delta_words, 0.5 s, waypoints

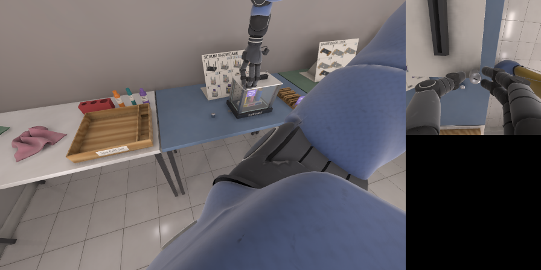R 232 361 688, 2 100 -5, 27 -6 -96, 33, tips 0 -28 176, 15 27 178, -15 28 178. Base. Head -47 48. Camera 593, 0 75 66, 100 0 0

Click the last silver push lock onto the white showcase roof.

R left 3 up 34 away 1 tipaway 0 open 1t500500500i500501500m500499500 B500500500
